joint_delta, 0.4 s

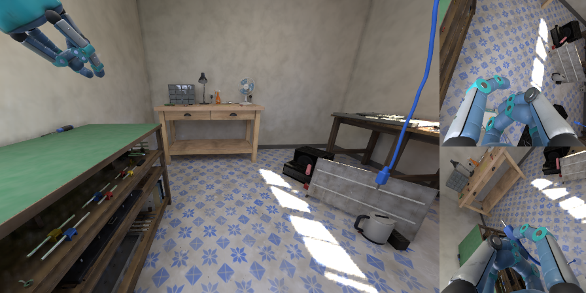R joints 127 76 -61 90 -94 96 43, 470 -305 1452, 84 0 -55, -55 -1 -84, 0, tips 0 15 98, 10 0 122, 0 -15 76, -10 0 121. L joints 75 81 -50 129 -104 70 50, 473 240 1099, 62 -23 -75, 70 -27 66, 0, tips 0 -15 99, 15 0 123, 0 16 75, -15 0 123. Torso joints 427. Base. Head 0 20. Camera 170 0 1060, 94 0 -34, 0 -100 0

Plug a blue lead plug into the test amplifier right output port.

R500499500499499500500500t500508487i482500489m500498504r517500490 L499502501500501498499500t500492486i500500499m500501504r500500499 B476507420
